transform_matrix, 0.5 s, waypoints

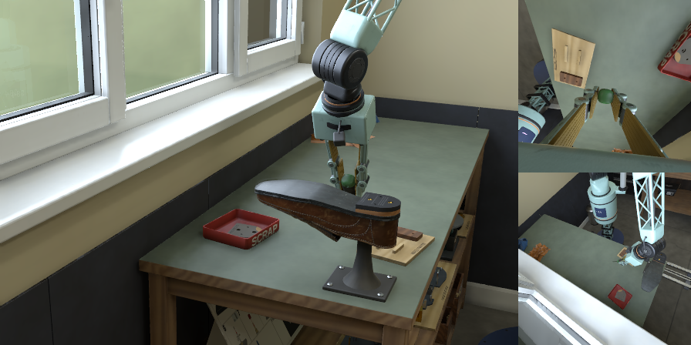R 666 344 913, -12 -42 -90, 96 -27 0, 31. Base. Camera 692 1875 1429, 12 -94 -31, -99 -13 2
matrix: 0.240 0.964 -0.118 0.666 0.868 -0.268 -0.419 0.344 -0.436 -0.001 -0.900 0.913; gripper: 0.031
base: 0.000 0.000 0.000

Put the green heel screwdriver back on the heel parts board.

matrix: 0.267 0.964 -0.003 0.677 0.964 -0.267 -0.004 0.385 -0.004 -0.002 -1.000 0.843; gripper: 0.000
